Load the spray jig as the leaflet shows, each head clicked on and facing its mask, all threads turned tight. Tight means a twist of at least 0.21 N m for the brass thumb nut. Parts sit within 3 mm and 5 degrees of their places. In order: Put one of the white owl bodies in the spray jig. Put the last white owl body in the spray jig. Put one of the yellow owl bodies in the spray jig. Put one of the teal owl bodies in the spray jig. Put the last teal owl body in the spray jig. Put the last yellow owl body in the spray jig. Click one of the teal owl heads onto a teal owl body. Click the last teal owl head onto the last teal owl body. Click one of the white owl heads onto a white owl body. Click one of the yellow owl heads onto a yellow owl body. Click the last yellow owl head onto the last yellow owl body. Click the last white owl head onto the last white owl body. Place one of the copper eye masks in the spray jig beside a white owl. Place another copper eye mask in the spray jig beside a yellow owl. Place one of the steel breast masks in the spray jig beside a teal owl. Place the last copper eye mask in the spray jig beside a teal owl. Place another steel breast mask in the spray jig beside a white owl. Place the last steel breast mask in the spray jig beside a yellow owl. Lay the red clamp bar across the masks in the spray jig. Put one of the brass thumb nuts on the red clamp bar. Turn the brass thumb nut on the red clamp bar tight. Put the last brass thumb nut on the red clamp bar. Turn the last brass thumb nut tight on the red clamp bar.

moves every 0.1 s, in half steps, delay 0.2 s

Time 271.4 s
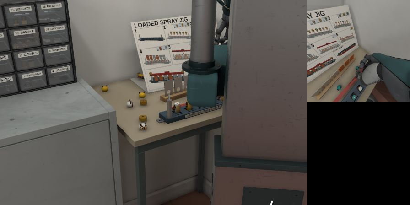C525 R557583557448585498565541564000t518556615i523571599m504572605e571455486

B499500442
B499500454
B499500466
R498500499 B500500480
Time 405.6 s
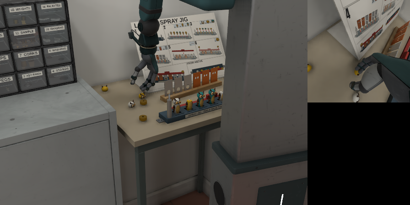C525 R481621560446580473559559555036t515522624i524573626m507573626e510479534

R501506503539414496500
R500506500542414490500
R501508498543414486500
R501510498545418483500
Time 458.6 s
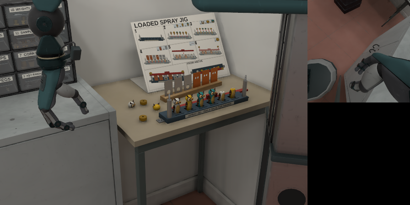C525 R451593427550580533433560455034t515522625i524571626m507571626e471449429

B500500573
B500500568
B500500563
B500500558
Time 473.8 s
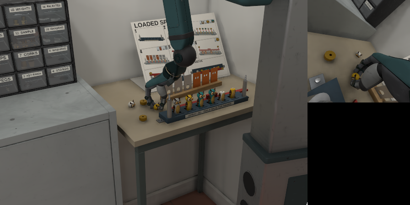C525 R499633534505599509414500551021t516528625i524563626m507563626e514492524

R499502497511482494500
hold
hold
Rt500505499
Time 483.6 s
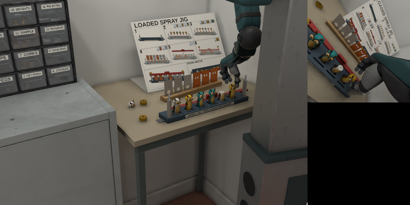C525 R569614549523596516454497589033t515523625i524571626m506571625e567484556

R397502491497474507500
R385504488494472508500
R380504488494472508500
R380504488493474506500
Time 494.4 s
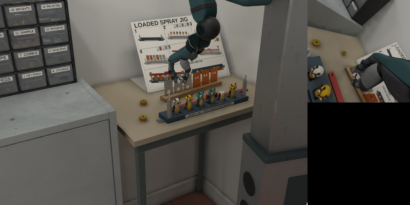C525 R527608542510598516423498564017t515530624i524562626m506563625e531472541

R611538506503532497500
R601554505502530496500
R580550503501524498500
R556534503501518498500
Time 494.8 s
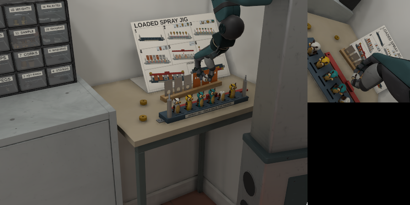C525 R549612543515598515439497579017t515530624i524562626m506563625e549482551

R531518503501510498500
hold
hold
hold
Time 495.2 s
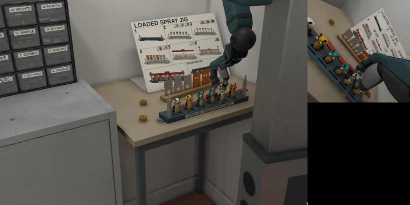C525 R559618543517598513448498585017t515530624i524562626m506563625e557488553

R503504497
R504506495
R502508496
R501510498
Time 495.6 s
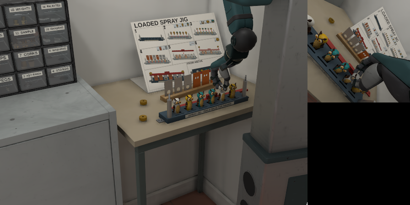C525 R560619543517598513448498585017t515530624i524562626m506563625e557489553

R500510500
R500508500
Rt501516496i498489496
R500506500498500499500
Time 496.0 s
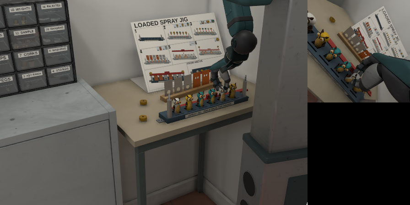C525 R560620542517598513448498585017t515530624i524562626m506563625e557490553

hold
hold
R501500498t501513496i499492497m500495498
R501494498t500504499i500497499m500498499
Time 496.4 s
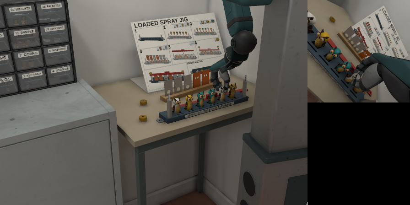C525 R559620542517598513448498585017t514530624i523561625m506563625e557490553

Rt500499500i500501500m500501500
Rt500497500i500503500m500503500
Rt500496500i500505500m500505500
Rt500492500i500511500m500509500
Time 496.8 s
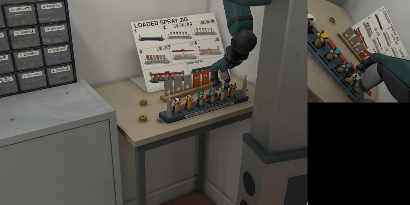C525 R560619542518598513448498585021t514527624i524563625m506564625e557490553

Rt501495500i500508500m500506500
hold
R500496500m501501501
R500480500
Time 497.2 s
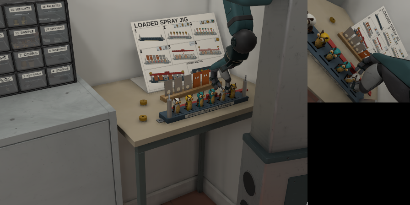C525 R560619542518598513448498585035t515522624i524572625m506572625e557490553

R499466502
R492464518494500499500
R480472539486498496500
R467478569478498495500
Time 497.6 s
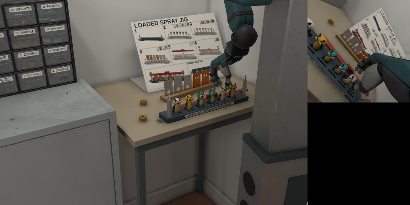C525 R559614543518598511448500585036t515521624i524572625m507572626e557483554

R457480588470498493500
R449478600466498492500
R446480601466498492500
R447488599466500492500
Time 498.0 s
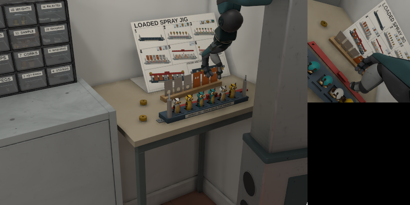C525 R552610557522598496447515583036t515521624i524572625m507572626e555469552

R450496594466500492500
R459502574473500492500
R472504549483500495500
R488502523492502499500
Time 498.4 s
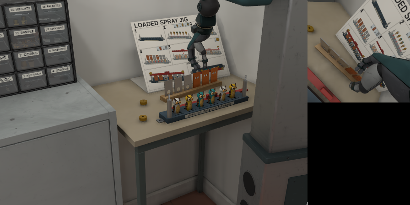C525 R541608578528592472449539576036t515521624i524572625m507572626e552464550

hold
R500500500500500500500
hold
hold
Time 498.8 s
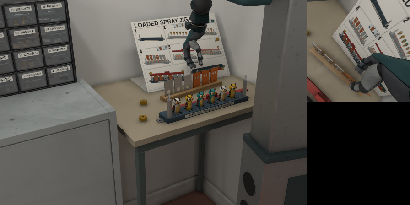C525 R540609581529590468450543575036t515521624i524572625m507572626e552465550

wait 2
Rt506499500i498496500m498496501
Ri499492498m498492497
Rm498492497
Ri499492498m499492497
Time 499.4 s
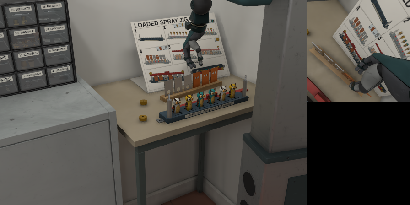C525 R539609581529590468449543575035t516521624i523571625m506572626e552465550

Rm500492496
Ri499495499m500492496
Ri500495499m500493496
Ri500495499m500493496
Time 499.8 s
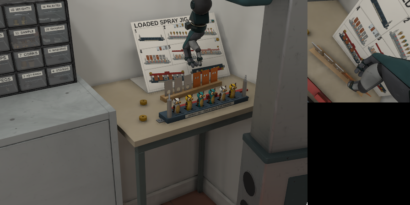C525 R539609581529590468449543575025t521520624i522561623m504560621e552465550

Ri500495499m500493496
Ri499495499m500493496
Ri499495498m500493495
Ri499494498m501494495
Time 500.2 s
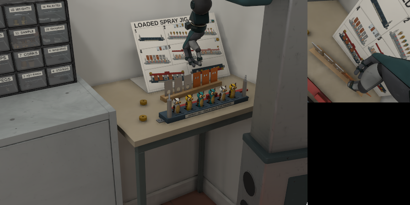C525 R539609581529590468449543575017t521520624i522555622m504551616e552465550

R500502500i500496499
R501514498i500497499m500496496
R501528498i500496499m499496497
R501536498500502500500i500496498m499496496
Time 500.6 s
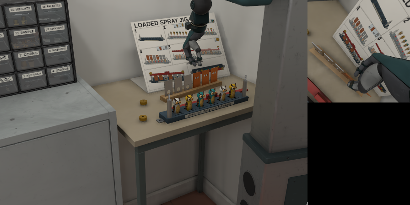C525 R539609581529590468449543575011t521520624i521548620m505544611e552466551

R501538498m499496496
R501534498i499497499m500496496
R501526498500500500500m500496496
R501514498m500496496
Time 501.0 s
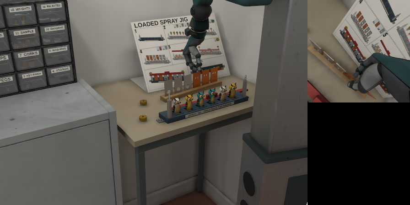C525 R540615580529590468450543575007t521520624i521545618m504540607e551472551

Rm500497496
Rm500497496
Rm500497496
Rt500504501m501497496
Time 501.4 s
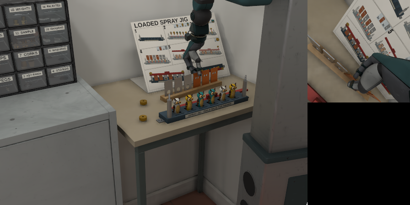C525 R540619580529590468450543575003t521520624i520543618m504535601e551475552

Rt497502502m501497496
Rm501497496
Rt498502501m501497496
Rt500505500m500498496
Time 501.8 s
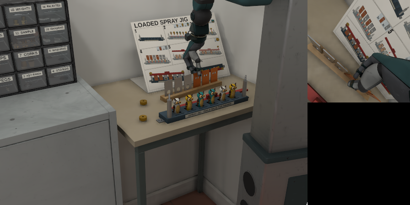C525 R540619580529590468450543575000t521522625i520543618m505532597e551475552

Rt501506500m500499497
Rt501506500m500500498
Rt501506500m500500498
Rt501507499m500500498
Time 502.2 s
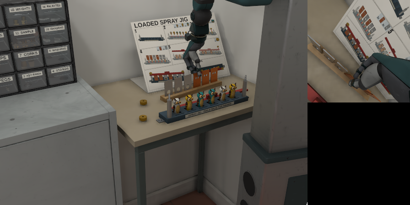C525 R540619580529590468450543575000t519527626i520543618m505529592e551475552

Rt501509499m500500498
Rt502509498i500500499m500500498
Rt502509498i500500499m500500498
Rt502509498m500500498
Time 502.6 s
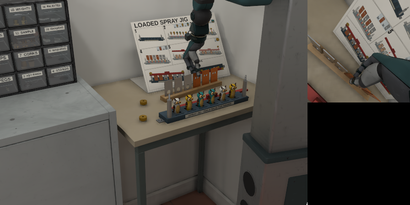C525 R540619580529590468450543575000t520532626i520544618m505529590e551475552

R500500500t502509498i500497499m500500498
R499492502t502509498m500500498
R497484501
R499486502
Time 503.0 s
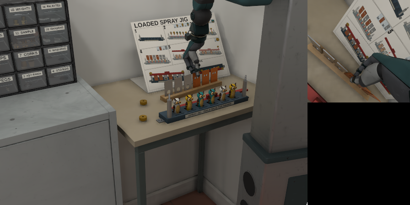C525 R540619580529590468450543575000t521535626i520546619m505529587e551474552

hold
R500498500
hold
hold
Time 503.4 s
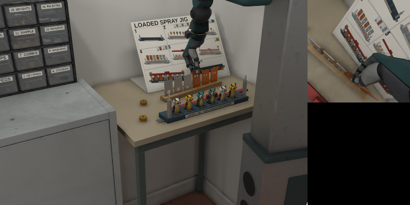C525 R539617580529590468450543575000t521535626i520546619m505529587e551473551

hold
R500480500
R499456502
R498424499
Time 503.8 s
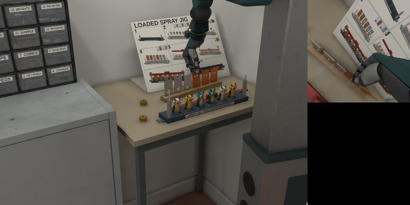C525 R539616580529590468450543575000t521535626i520546619m505529587e551473551

R497406492500502500500
R492414473501504503500
R486436448500506504500
R478464420502510505500
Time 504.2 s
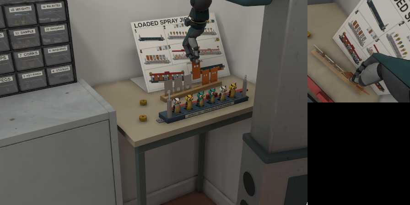C525 R539600579528591468450542576000t522535626i520547620m505529586e552455548

R473484403503512508500
R470496390502510510500
R469498388502508510500
R469500388500506509500
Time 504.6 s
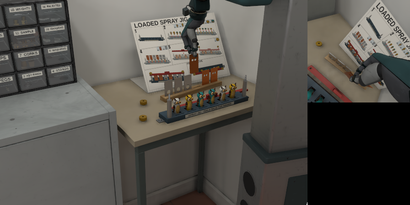C525 R534594562521593469454538580000t522536626i520547620m505529586e546447542

R468498390500506511500
R468498390500504511500
R468502390500500511500
R470516399500498511500
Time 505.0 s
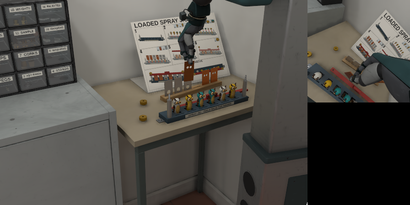C525 R528593539513594469455534583000t522536626i520547620m505529586e535446535

R474536416500498511500
R480564445499498506500
R490584469498498504500
R495578487
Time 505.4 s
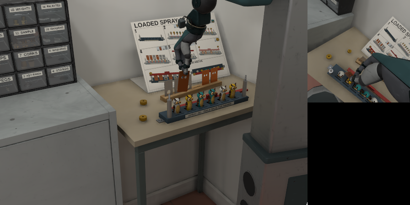C525 R523597522507595469452530582000t522536626i520547620m505529586e525452530

R498556495
R499528497
R500510500
hold
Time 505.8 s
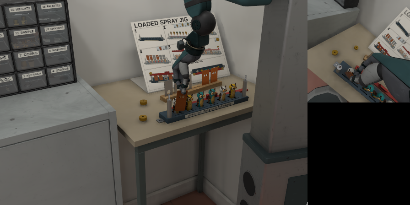C525 R522612518506595468450530581000t522536626i520547620m505529586e519469530

hold
hold
hold
hold
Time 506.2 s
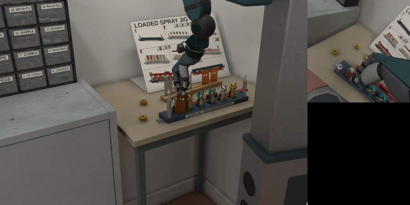C525 R522613518506595468450530581000t522536626i520547620m505529586e519470530

hold
R493498497502480495500
R485496494503462488500
R487498494502470490500
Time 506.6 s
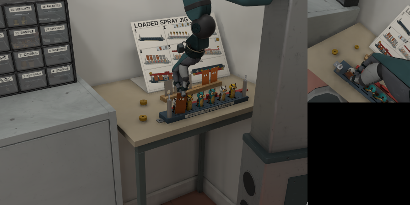C525 R521613518509595469447530579000t522536626i520547620m505529586e518470529

R495498498
R500498500500498500500
hold
R500500500
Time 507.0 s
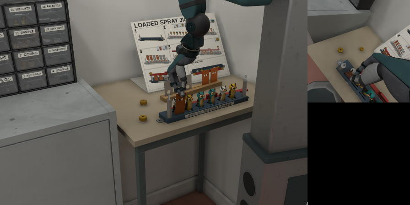C525 R520613518517595472438532572000t522536626i520547620m505529586e517468527

R498502499498500499500
R500504500
R500508500498500499500
R500510500
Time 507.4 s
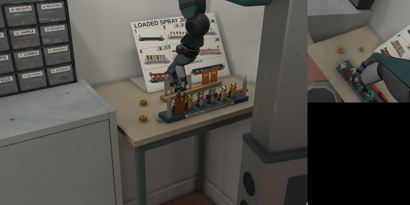C525 R520613517517594472438533571000t522536626i520547620m505529586e517468527

hold
hold
hold
hold
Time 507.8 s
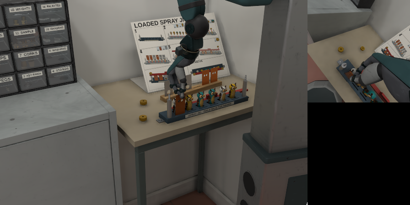C525 R520615517518594471438533571000t523535626i520546619m505529586e517470527

R500502500502498501500t499504499i500498499m500500499
R500504500t499505498
R497508501502498501500
R495510502i500498499
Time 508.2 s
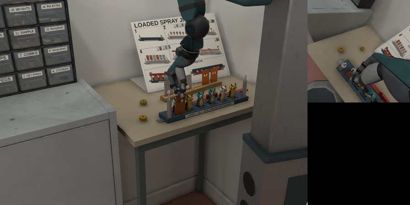C525 R520615518518594472438533571000t523535626i520547619m505529586e517470527

R496508500m500500499
Rt500504499
hold
hold
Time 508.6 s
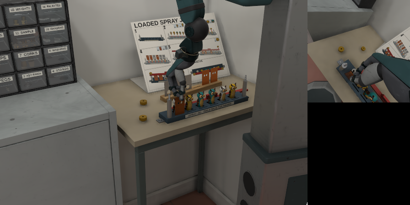C525 R519617518517595473437532571000t523535625i520547619m505529585e516472527

Rt503499499i500500501
Rt504499499i500500501
Ri500500499
Rt502498500i500499499
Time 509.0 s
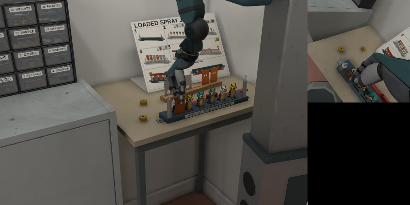C525 R519617518517595473437532571000t525534625i520547620m505529585e516472527

Rt501497500
Rt499496500
hold
Rt497496501
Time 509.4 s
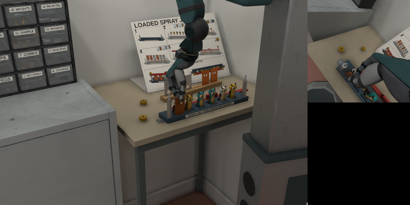C525 R519617518517595473437532571000t527531625i520547619m505529585e516472527

Rt497496500
Rt497496500
Rt498496500
Rt498496500
Rt499496500
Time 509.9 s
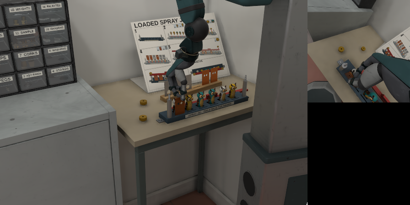C525 R519617518517595473437532571000t523526625i520546619m505529585e516472527

Rt499495500m500501498
Rt499496500
hold
Rm500501498
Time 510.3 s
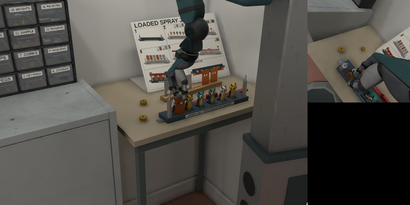C525 R519617518517595473437532571002t522521625i520546619m505530584e516472527

hold
hold
R501500498t500501500m500501498
hold
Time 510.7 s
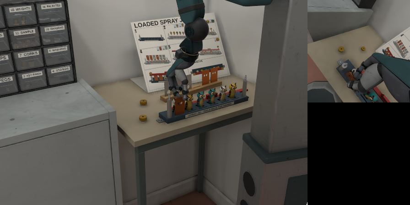C525 R519617518517595473437532571005t521519625i520546619m505531581e516472527

R502500496
Rm500501498
hold
hold
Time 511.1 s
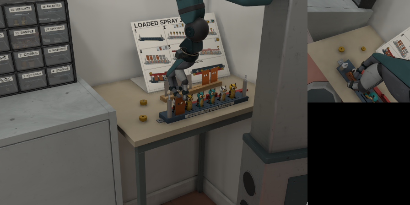C525 R519617517517595473437532571004t521520625i520546619m505532579e516472527

R501486503m500501498
R500472509500502500500m500501498
R508472526501506498500m500501498
R519482546502508496500m500501498
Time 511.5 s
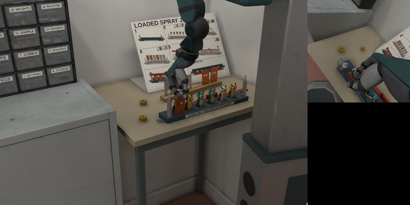C525 R519615518517595473437532571005t521520625i520546619m505533577e516471527

R530490570501510494500m500501498
R539492590501510494500m500501498
R544490598501510492500m500501498
R545490601501508492500m500501498
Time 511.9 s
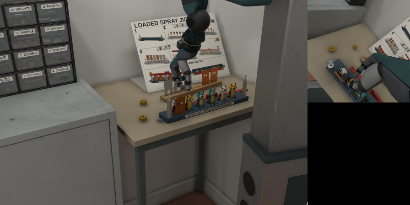C525 R525611531519594472443534575005t521520625i520546619m505534574e526464536

R545490601500506491500
R546492599499504493500
R546492599499502493500
R547494602499502493500
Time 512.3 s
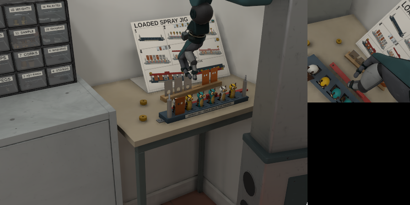C525 R533609551522593471449537578006t521520625i520546619m505535572e540461544

R547500602499500493500
R546510599499498493500
R542520593498496495500
R538524587498496495500
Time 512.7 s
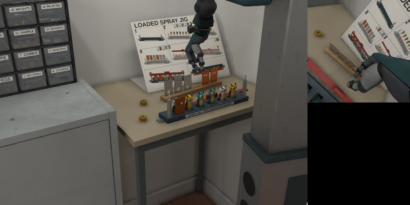C525 R542609572527591469451540577006t521520625i520546619m505535572e552463550

R531522568500496496500
R523516547499496497500
R512508523
R503502508
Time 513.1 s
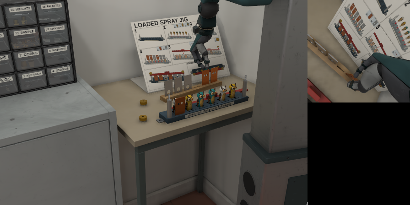C525 R549614586531590468450543575006t521520625i520546619m505535572e558471553

hold
hold
R503510499
R503520497502502501500
